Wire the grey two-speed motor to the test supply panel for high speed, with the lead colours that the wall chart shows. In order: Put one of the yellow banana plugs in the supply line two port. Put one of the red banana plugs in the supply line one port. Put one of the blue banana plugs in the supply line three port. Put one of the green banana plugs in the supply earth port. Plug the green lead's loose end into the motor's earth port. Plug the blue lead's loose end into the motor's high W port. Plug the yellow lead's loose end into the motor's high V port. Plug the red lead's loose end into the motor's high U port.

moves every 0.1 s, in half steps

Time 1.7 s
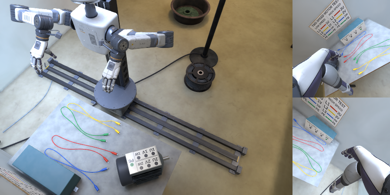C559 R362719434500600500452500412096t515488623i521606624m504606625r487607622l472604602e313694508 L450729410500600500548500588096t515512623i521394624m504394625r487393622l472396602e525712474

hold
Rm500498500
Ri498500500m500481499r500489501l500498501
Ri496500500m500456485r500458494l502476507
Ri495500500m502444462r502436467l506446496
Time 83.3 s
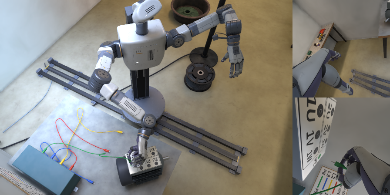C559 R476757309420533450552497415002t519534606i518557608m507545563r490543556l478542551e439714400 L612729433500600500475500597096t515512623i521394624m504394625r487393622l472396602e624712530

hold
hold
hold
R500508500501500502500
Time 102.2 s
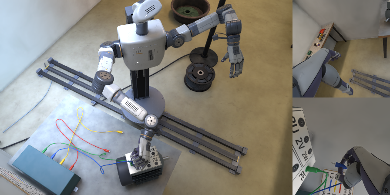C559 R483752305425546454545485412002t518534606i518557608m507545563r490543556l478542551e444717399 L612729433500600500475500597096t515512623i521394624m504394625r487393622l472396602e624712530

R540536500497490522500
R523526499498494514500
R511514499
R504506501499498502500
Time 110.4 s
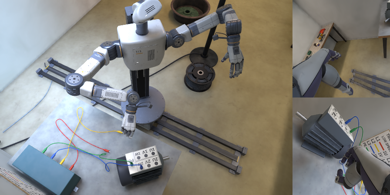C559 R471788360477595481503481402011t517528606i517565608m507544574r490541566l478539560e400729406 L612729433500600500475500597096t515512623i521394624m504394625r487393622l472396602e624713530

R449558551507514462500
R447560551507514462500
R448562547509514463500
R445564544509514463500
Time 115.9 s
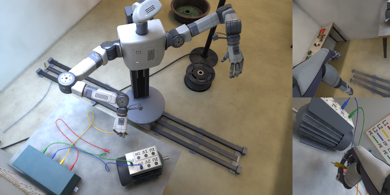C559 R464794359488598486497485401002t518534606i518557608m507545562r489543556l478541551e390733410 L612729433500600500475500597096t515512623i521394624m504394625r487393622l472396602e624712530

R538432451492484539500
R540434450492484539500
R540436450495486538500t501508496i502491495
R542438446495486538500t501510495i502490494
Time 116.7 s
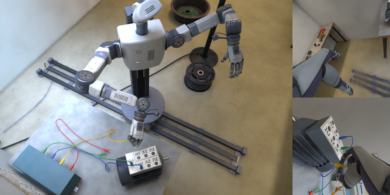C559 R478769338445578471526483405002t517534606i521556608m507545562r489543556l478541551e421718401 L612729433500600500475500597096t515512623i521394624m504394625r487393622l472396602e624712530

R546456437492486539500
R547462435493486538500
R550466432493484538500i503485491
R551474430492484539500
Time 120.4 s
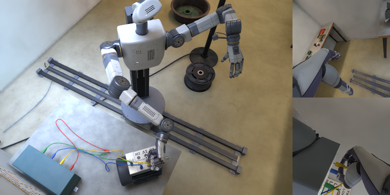C559 R499769308420533451552498414001t517535606i518557608m507545562r489543556l478542551e461728400 L612729433500600500475500597096t515512623i521394624m504394625r487393622l472396602e624713530

hold
R500508500
R500512500
R500520500
R501526498
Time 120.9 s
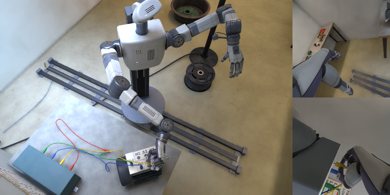C559 R499769308420533451552498414001t517535606i518557608m507545562r489543556l478542551e462729400 L612728433500600500475500597096t515512623i521394624m504394625r487393622l472396602e624712530

R499530498
R499532498
R499532498
hold
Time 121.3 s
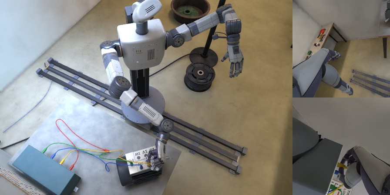C559 R499771308420533451552497414001t516535605i518557608m507545562r489543556l478542551e462730400 L612728433500600500475500597096t515512623i521394624m504394625r487393622l472396602e624713530

hold
R501518498
R501514498
R501508498
R501504498t502512494i502488493
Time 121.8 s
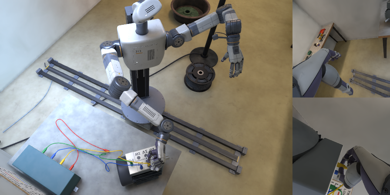C559 R499771308420534451552497414001t517535606i518557608m507545562r489543556l478542551e462729400 L612728433500600500475500597096t515512623i521394624m504394625r487393622l472396602e624713530

R501500498t500504498i501495498
Rt499499500i499501500
R500502500t499497500i498503499
R502500501t499495500i499505499
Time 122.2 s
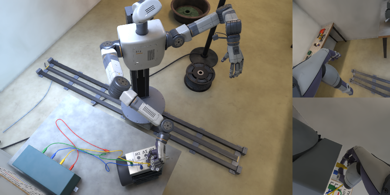C559 R499770308420534451552498414004t516533606i518559608m507545562r489543556l478542551e462729400 L612729433500600500475500597096t515512623i521394624m504394625r487393622l472396602e624712530

R509496505t500493501i499507499m500499505r500498504l500500503
R517492513t500493500i498507500m500498507r500499504l501498505
R524482530500504494500t499485503i497516500m500498508r501498507l501497506
R526476544502508488500t499485510i498522514m499500506l501499503
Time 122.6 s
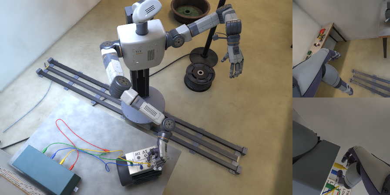C559 R502769311420534451551498414017t516524607i517569608m507543569r490541560l478540555e463728400 L612729433500600500475500597096t515512623i521394624m504394625r487393622l472396602e624712530

R519472562503512478500t499481516i498518516m499500505r500500504l500500502
R507474573504516472500t500488513r500500502l500500502
R489480583504520466500i500504505m500500502r500500502
R478490585505522464500r500500502
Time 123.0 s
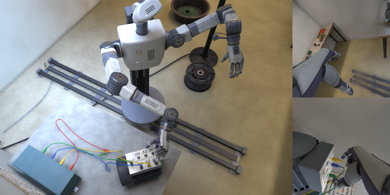C559 R504765324423549459542491410045t516505623i515588624m506543574r490541564l478540558e459720401 L612729433500600500475500597096t515512623i521394624m504394625r487393622l472396602e624712530

R466502584505522462500r500500502l501500501
R457512579507522462500t499499500
R448520574507522462500
R445526571507522462500l500499501e417508491
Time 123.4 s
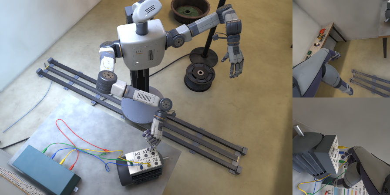C559 R497767340433568471526486405047t515505623i515589625m506543574r490541566l479540559e445716400 L612729433500600500475500597096t515512623i521394624m504394625r487393622l472396602e624713530

R440532565505524462500t500499500
R435538562507524462500
R432540557507522464500
R432542552507522464500
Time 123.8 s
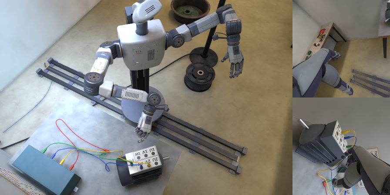C559 R486774353449584483509485402047t515504623i515589625m506543574r490541566l478539560e428720399 L612729433500600500475500597096t515512623i521394624m504394625r487393622l472396602e624713530

R431544548507522464500
R428546543507522464500
R427548540507520464500
R426550538505522464500
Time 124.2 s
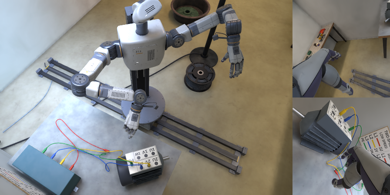C559 R473783362469595492491489401047t515504623i515589625m506543574r490541566l478539560e408726402 L612729433500600500475500597096t515512623i521394624m504394625r487393622l472396602e624713530

R423552533505522464500
R422554529507522462500
R420556524507520462500
R419556519505520462500
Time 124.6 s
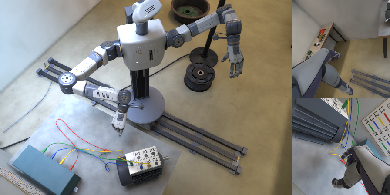C559 R459794368493600498475497403047t515504623i515589625m506543574r490541566l478539560e388735412 L612729433500600500475500597096t515512623i521394624m504394625r487393622l472396602e624713530

R417556510505522464500
R417556504505522464500
R416556493505522462500
R419556486505520462500
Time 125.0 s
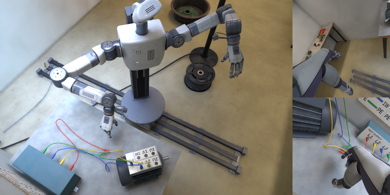C559 R444805370518598501462508408047t515504623i515589625m506543574r490541566l478539560e371742428 L612729433500600500475500597096t515512623i521394624m504394625r487393622l472396602e624713530

R425550477504520466500
R435544472505518470500
R452532473503514478500
R470520480503508484500
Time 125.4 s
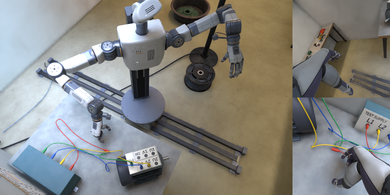C559 R432813365538593501454519413047t515504623i515589625m506543574r490541566l478539560e364744439 L612729433500600500475500597096t515512623i521394624m504394625r487393622l472396602e624713530

R486508491500504492500
R495502496
hold
hold
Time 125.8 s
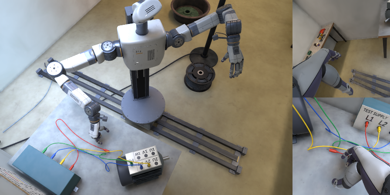C559 R430814364541591500454521414047t515504623i515589625m506543574r490541566l478539560e363745440 L612729433500600500475500597096t515512623i521394624m504394625r487393622l472396602e624712530

R501500490500496500500
R502500480500492500500
R504500459500484500500
R506500445500480500500
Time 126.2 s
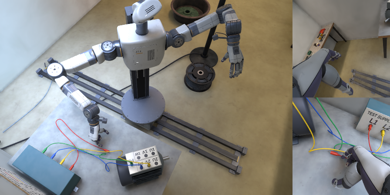C559 R431814359541591503460521411047t515504623i515589625m506543574r490541566l478539560e364745438 L612729433500600500475500597096t515512623i521394624m504394625r487393622l472396602e624712530

R503508451500482500500
R501518469500488500500
R501526490
R502528501
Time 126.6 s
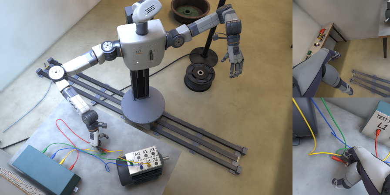C559 R431818353541591506466521408047t515504623i515589625m506543574r490541566l478539560e367746434 L612729433500600500475500597096t515512623i521394624m504394625r487393622l472396602e624712530

R505520512
R508512523
R513504533e493496510
R514502538e493492510
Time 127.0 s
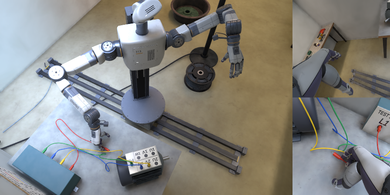C559 R433820358541591506466521408048t515504623i515590624m506543574r490541566l478539560e366746435 L612729433500600500475500597096t515512623i521394624m504394625r487393622l472396602e624712530

R516500538i500499499
R516496536
R511486524
R505476510499500502500t501502498i500497495
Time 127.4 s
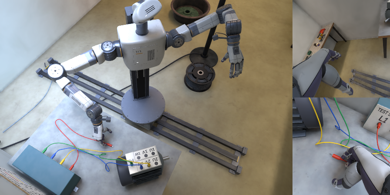C559 R436818364541591506466521408047t515504623i515589623m506543574r490541566l478539560e365745437 L612729433500600500475500597096t515512623i521394624m504394625r487393622l472396602e624713530

R499474496498500501500t501508492i501488484
R495480490495500503500t501512484
R491486487493500502500t500511485i501490489
R492488485491500503500t500509490i501491497
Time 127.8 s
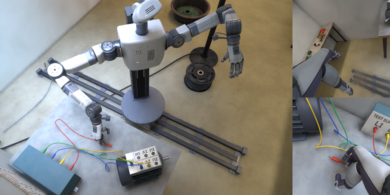C559 R434814362539592502466517408027t516517608i516575608m506543574r490541566l478539560e364744438 L612729433500600500475500597096t515512623i521394624m504394625r487393622l472396602e624713530

R492490485491500503500t500509497i501489500
R494490486491500503500t501511499i500495500
R491496487493500502500i500495500
R491502487491500503500t500500499i500497498m500500499r500500499l500500499
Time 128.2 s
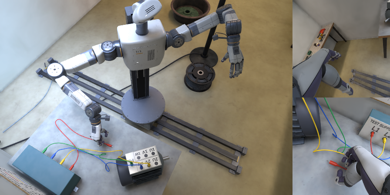C559 R433813359537593497465511407012t517528606i517567608m506543574r490541566l478539560e364744438 L612729433500600500475500597096t515512623i521394624m504394625r487393622l472396602e624713530

R491514487489500503500t500496500i500498500m500501500r500499500l501500500
R493522488488500505500t500499500i500499500
R495526488488500505500t501502501m500500501
R496522493488500505500t501504500
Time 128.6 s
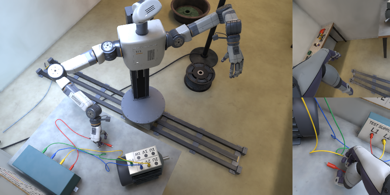C559 R432817356534593490465503406013t517526606i517566608m506544574r490540566l479539560e364746438 L612729433500600500475500597096t515512623i521394624m504394625r487393622l472396602e624713530

R497514495t501503499i501495499m500499500r500500499
Rt501508497i502491496m500500497r500500497l500500498
Rt500501500i500499500m500501500r500501500l499500500
Ri499504501m500501501
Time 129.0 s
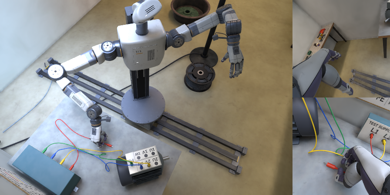C559 R431818356534593488465500406006t518531605i518561606m506544573r490540565l479539559e365746437 L612729433500600500475500597096t515512623i521394624m504394625r487393622l472396602e624713530

Rm500500502l500500501
R502502499r500500501
R509506497
R519514493500502500500
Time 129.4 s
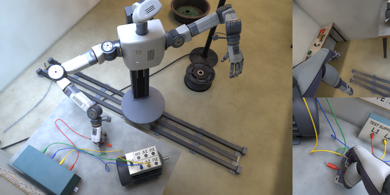C559 R432819355534593488465500406010t517529606i517565607m506543574r490540566l479539559e365746437 L612729433500600500475500597096t515512623i521394624m504394625r487393622l472396602e624713530

R526522489
R526528489500502500500
R519530491500502500500
R512526495
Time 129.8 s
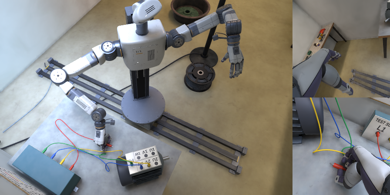C559 R437824353534593487464500407010t517529606i517565607m506543574r490540566l479539559e369749432 L612729433500600500475500597096t515512623i521394624m504394625r487393622l472396602e624713530

R504522499
R502516501
hold
R500504500
Rt500505500i501495500
